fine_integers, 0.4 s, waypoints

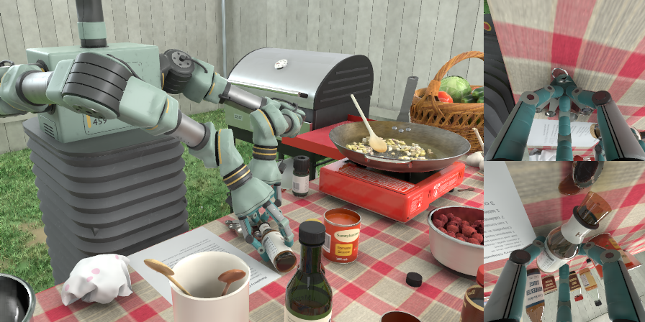R 537 140 50, 50 27 -82, 41 76 51, 46, tips 0 -42 155, 21 13 146, -23 13 147. L 386 222 22, 7 -18 -98, 76 64 -7, 7, tips 0 12 146, 9 -5 146, -10 -6 146. Camera 1067 -430 517, -71 62 -35, 66 75 -1
53721,13986,4978,7648,25363,5916,4649,0,-4208,15532,2110,1306,14635,-2342,1311,14712,38575,22202,2171,12540,27213,-2064,701,0,1180,14641,946,-544,14636,-1039,-560,14636

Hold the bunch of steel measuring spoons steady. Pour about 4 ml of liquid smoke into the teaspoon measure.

53445,14144,5210,7795,25570,5962,3143,0,-2527,15338,2168,381,14465,-2315,284,14501,38581,22185,2021,12537,27217,-2087,932,0,1305,14685,1146,-644,14736,-1070,-575,14651
